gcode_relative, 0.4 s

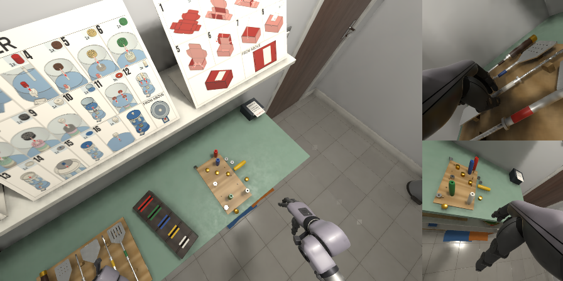R 195 -337 214, -21 0 -98, 98 4 -21, 96, tips 15 -12 123, 26 105 124, 5 106 125, -16 106 122, -40 102 103. L -14 574 38, -18 29 -94, 48 -81 -34, 15, tips 15 -32 124, 22 -61 125, 5 -63 125, -11 -40 66, -27 -38 60. Base. Camera 222 -7 992, 44 -5 -90, -11 -99 0

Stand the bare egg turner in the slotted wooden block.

T2 G91 G1 X0.3 Y0.4 Z-0.9 A0.0 B0.0 C0.0 S3.1
T2 M100 (thumb) 0.0 -3.7 0.2
T2 M100 (index) -0.4 3.6 0.2
T2 M100 (middle) 0.0 4.9 0.1
